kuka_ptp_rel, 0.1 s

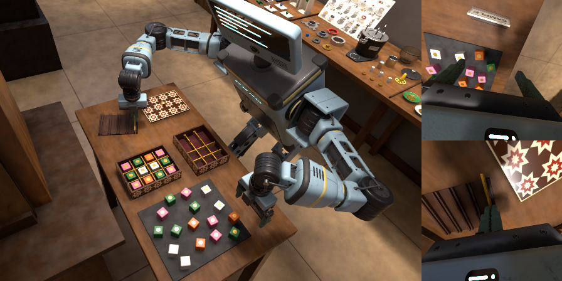R joints 121 50 -92 99 89 -87 -15, 534 -276 37, -1 0 -100, -90 43 1, 2. L joints 129 72 -84 117 99 -101 45, 435 362 144, 0 -1 -100, 2 100 -1, 110. Torso joints 338. Base. Camera 880 624 968, -45 -50 -74, -82 57 11

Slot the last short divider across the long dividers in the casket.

R: PTP_REL {A1 1.40, A2 -0.01, A3 1.09, A4 0.77, A5 1.25, A6 -1.98, A7 0.78}
R: GRIP(0.3)
